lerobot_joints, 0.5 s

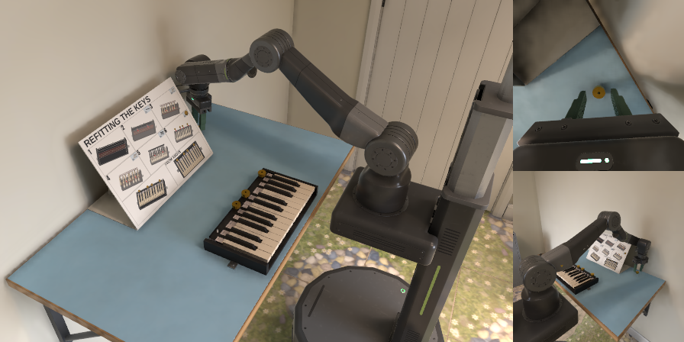R joints 5 70 38 5 69 -66, 775 -112 35, 4 7 -100, 86 -51 0, 45. Torso joints 456. Base. Camera -75 1109 1004, 35 -70 -63, -89 -45 1
{"j1.pos": 5.1, "j2.pos": 70.5, "j3.pos": 38.2, "j4.pos": 4.5, "j5.pos": 69.4, "j6.pos": -66.2, "grip.pos": 41, "t1.pos": 455.7, "forward.pos": 0.0, "left.pos": 0.0, "turn_left.pos": 0.0}

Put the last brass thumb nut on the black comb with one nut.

{"j1.pos": 5.0, "j2.pos": 71.6, "j3.pos": 38.4, "j4.pos": 4.5, "j5.pos": 67.9, "j6.pos": -66.2, "grip.pos": 41, "t1.pos": 455.7, "forward.pos": 0.1, "left.pos": 0.0, "turn_left.pos": 0.0}
